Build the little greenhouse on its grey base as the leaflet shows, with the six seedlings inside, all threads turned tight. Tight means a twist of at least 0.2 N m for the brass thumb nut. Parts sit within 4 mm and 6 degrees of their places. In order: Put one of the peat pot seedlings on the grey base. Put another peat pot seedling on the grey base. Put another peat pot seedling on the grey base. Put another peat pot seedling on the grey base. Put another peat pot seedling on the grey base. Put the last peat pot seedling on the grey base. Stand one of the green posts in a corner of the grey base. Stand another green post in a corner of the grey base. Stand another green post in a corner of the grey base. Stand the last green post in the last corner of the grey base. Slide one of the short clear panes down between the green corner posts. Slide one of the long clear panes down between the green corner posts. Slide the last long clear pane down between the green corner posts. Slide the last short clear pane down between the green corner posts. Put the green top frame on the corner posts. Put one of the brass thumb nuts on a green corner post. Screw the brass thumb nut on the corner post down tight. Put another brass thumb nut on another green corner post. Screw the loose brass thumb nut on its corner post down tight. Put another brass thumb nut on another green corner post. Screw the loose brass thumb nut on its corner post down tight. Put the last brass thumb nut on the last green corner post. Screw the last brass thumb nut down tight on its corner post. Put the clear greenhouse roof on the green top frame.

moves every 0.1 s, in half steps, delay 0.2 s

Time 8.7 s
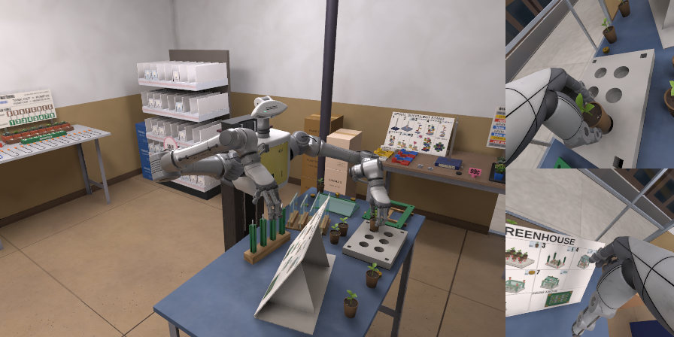C522 R512632497500600500554500416104t509490633i525612635m506613635r489613631e420612541 L633696575497600497484502599034t514476634i526424635m507426635r489454560e654666685

L499520502t500485497
Lt500485497
Lt500486497
Lt500486497
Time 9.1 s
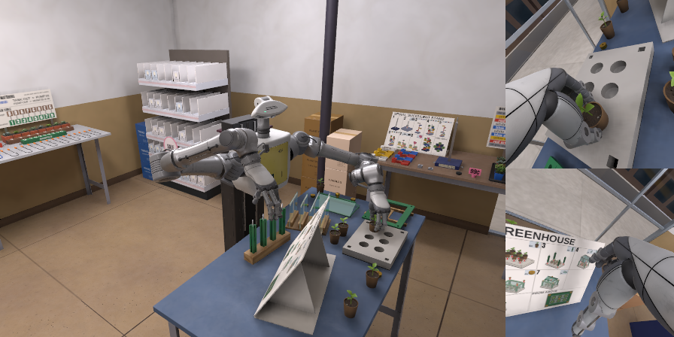C522 R512633497500600500554500416104t509490633i525612635m506613635r489613631e420612541 L633699574497600498484502599034t514475634i526424635m507426635r489454560e653668685

Lt500486497
Lt500493498i499504499m500502499
Lt500499500i500500501m500501500
Lt500501500i500499500m500499500
hold
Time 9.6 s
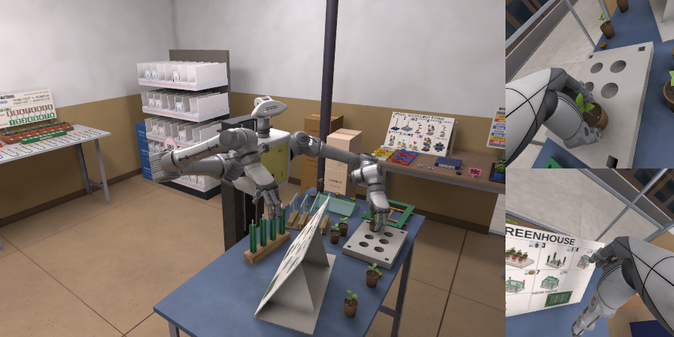C522 R512633497500600500554500416104t509490633i525612635m506613635r489613631e420612541 L633699574497600497484502599036t514476634i526423635m507426635r489454560e653668685

Lt500501500i500499499m500499500
Li500499500m500498500
Lt499505500i500495500m500494500r500500501
Lt499507500i500492500m500490500r500502505
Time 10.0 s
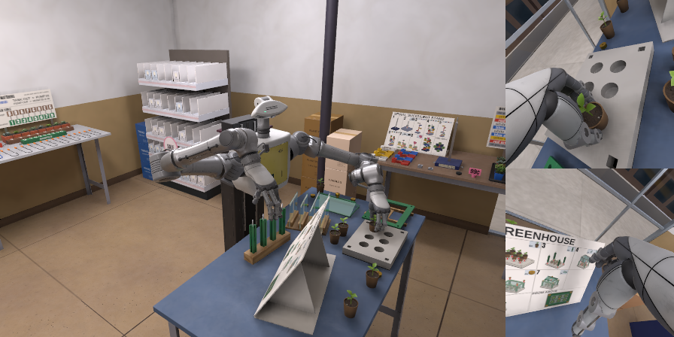C522 R512633497500600500554500416104t509490633i525612635m506613635r489613631e420612541 L633699574497600497484502599039t514478634i526422635m507424635r489454560e653668685

Lt499508500i500492500m500490500r500503507
Lt499505500r500503507
Lr500501506
Lr500500504
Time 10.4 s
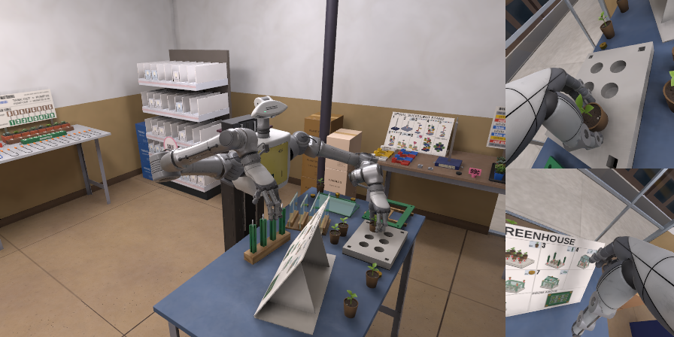C522 R512633497500600500554500416104t509490633i525612635m506613635r489613631e420612541 L633699574497600497484502599055t513485634i526414635m507414635r489456565e653668685

Lr500500503
hold
L501484503r500500501
L501458503
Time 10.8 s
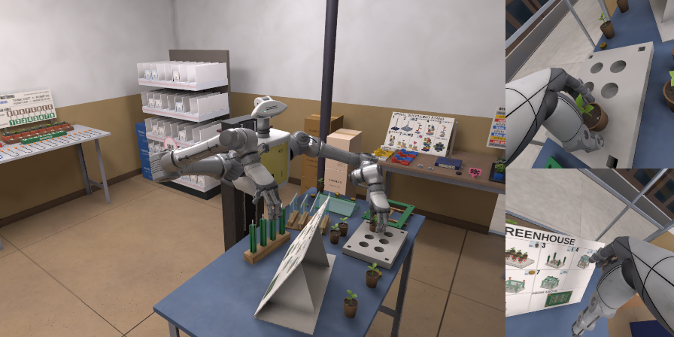C522 R512633497500600500554500416104t509490633i525612635m506613635r489613631e420612541 L633699574497600497484502599057t512486634i526413635m507413635r489457571e653668685

L498432504e512452490
L495414504e512444486
L479418505500504500500e507454481
L459436506501506498500e505462478
